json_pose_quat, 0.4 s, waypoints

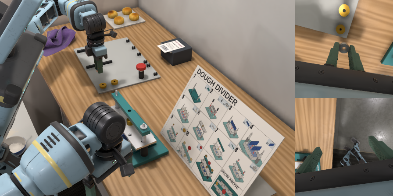R 468 -362 1058, 0 0 -100, -64 -77 0, 110. L 340 343 945, -1 1 -100, 46 -89 -1, 23. Base. Camera 577 -953 1789, -2 79 -61, 100 2 -1
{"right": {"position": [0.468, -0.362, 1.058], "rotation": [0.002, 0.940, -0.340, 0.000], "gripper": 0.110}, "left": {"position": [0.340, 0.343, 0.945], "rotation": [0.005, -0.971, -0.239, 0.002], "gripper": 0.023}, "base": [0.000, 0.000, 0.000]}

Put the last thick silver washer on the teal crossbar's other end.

{"right": {"position": [0.468, -0.363, 1.058]}, "left": {"position": [0.405, 0.202, 0.993], "rotation": [0.000, -0.968, -0.251, 0.003], "gripper": 0.000}}
